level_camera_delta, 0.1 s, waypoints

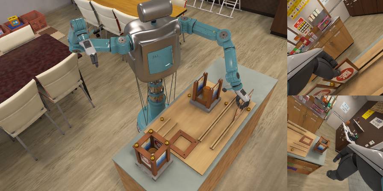R -347 746 984, 1 100 -1, 42 -1 -91, 20, tips 15 22 124, 15 71 126, 7 43 74. L 537 1163 941, 0 100 0, -73 0 69, 0, tips 15 -38 124, 21 -53 125, 4 -53 126. Base. Camera 2101, -7 73 68, 100 10 0

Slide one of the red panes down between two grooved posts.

R500500500501500500501t500500500i501500500m499500499 L500500500499500500500t502481493i499509496m501509496 B500500500
